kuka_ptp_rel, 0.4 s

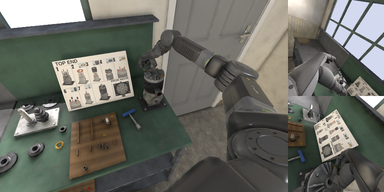R joints 66 57 -57 69 89 -63 -26, 573 -408 1032, 0 0 -100, 87 50 0, 4, tips 18 32 107, 19 59 108, 7 44 64, -10 43 57, -22 41 52. L joints 75 118 -17 132 103 -64 107, 281 351 1432, 71 -55 -43, -63 -78 -3, 96, tips 15 12 123, 21 -106 124, 4 -106 125, -13 -107 122, -28 -104 102. Torso joints 380. Base. Head -34 45. Camera 58 -45 1474, 58 -39 -71, -55 -83 0

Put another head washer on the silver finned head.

R: GRIP(4.6)
R: SET_thumb({thumb_x -0.1, thumb_y -4.9, thumb_z 2.3})
R: SET_index({index_x -0.8, index_y 5.0, index_z 2.4})
